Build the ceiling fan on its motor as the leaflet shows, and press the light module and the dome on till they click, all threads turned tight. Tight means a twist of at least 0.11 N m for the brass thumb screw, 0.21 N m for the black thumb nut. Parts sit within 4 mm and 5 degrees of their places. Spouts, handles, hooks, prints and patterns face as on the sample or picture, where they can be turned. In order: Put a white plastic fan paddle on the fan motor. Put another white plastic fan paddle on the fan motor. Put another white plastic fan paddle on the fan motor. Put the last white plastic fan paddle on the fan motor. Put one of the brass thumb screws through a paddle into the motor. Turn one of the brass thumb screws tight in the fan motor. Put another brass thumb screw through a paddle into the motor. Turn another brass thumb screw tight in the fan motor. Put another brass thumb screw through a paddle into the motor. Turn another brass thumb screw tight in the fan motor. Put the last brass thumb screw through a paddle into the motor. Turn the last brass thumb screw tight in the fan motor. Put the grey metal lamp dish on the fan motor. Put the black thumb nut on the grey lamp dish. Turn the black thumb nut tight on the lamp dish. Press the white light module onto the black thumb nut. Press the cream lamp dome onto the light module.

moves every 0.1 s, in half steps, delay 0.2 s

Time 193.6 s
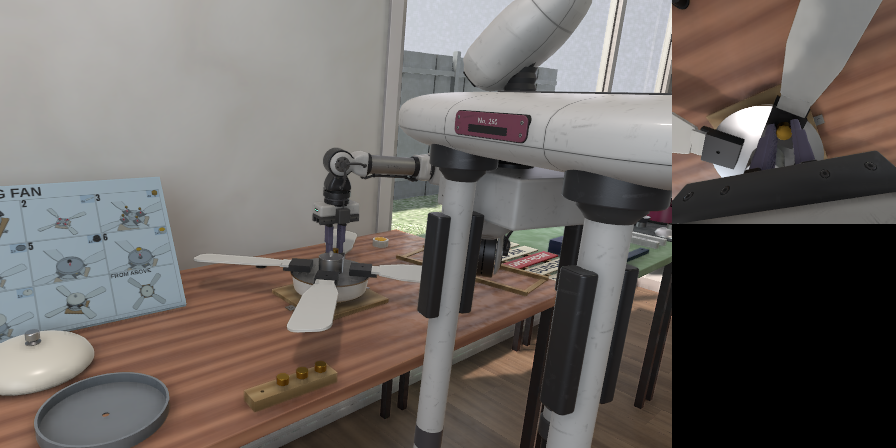C515 R503599556499600501589500546020e591548571

hold
R498500498498512500500
R498500498498524500500
R498500498500518500500
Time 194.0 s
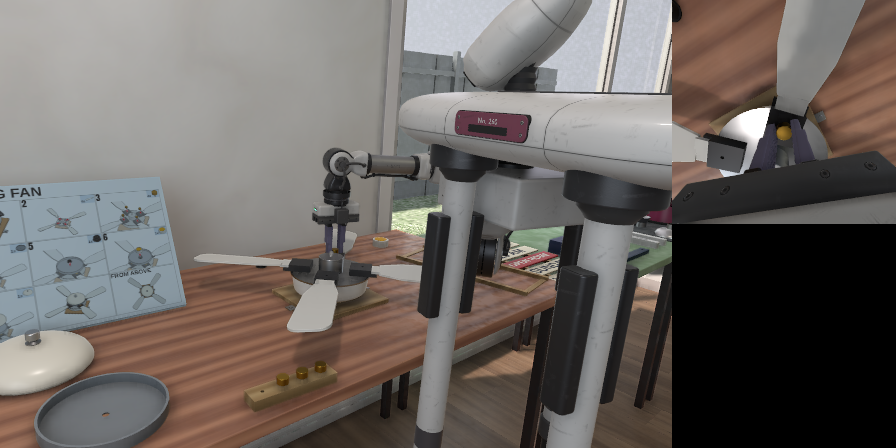C515 R503599556500600502592500539020e591547571

R498500498500508502500
hold
hold
R498500498500512500500
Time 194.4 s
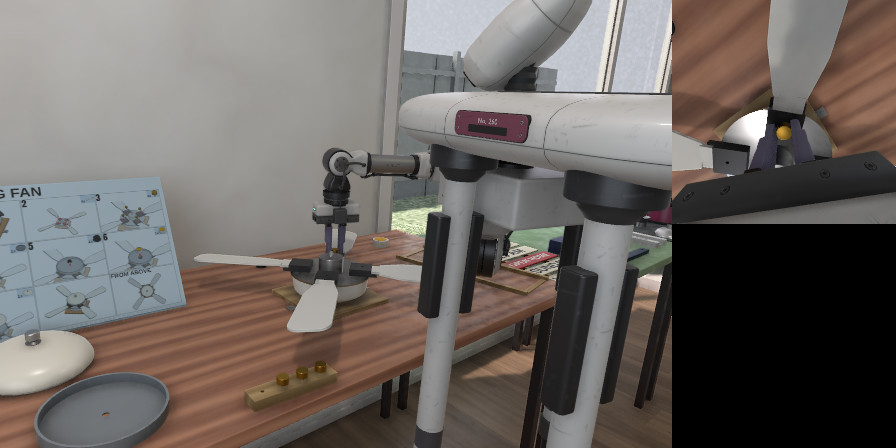C515 R503599556500600501596500528020e591546570

R498500498500522500500
R498500498500516500500
hold
R498500500500502502500
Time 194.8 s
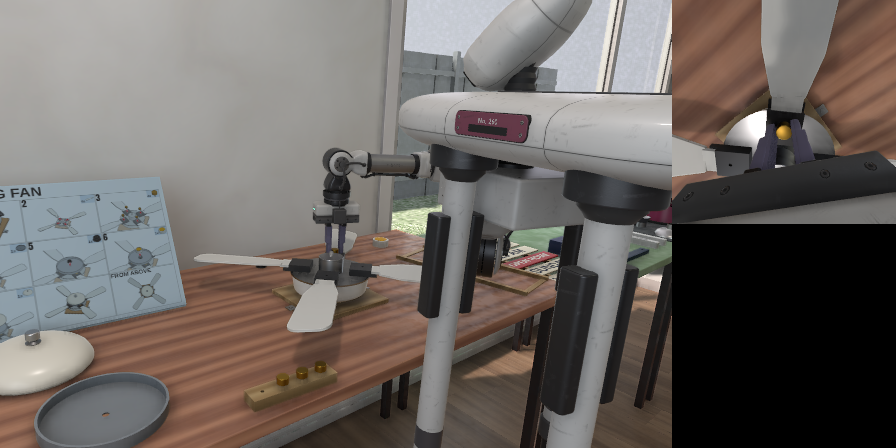C515 R503599556500600501598499520020e591545570

hold
R498500500500502500500
R496500500500512500500
R496500500500522500500
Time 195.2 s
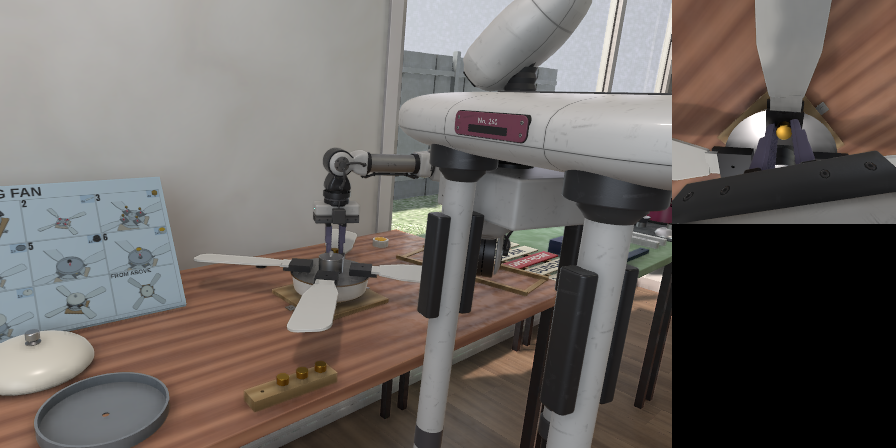C515 R503599556500600501598500518020e591545570

R498500498500518502500
R498500498
hold
hold
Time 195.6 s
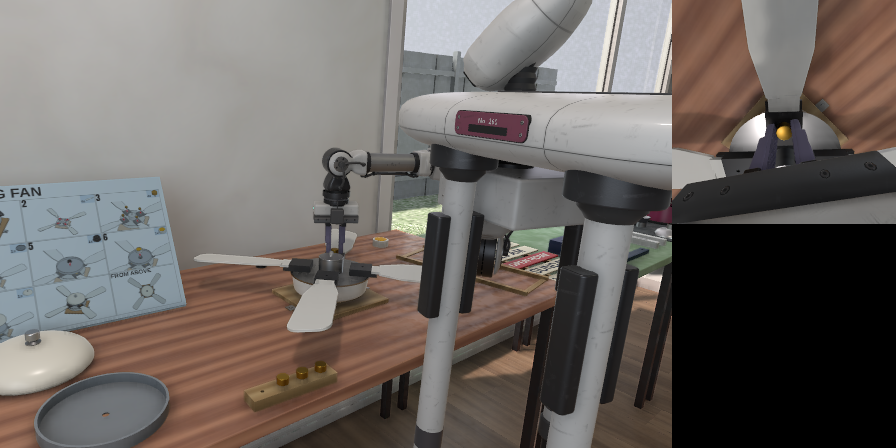C515 R503599556500600502600500507020e591543569

R498500498498512500500
R498500498498522500500
R496500498500518500500
hold
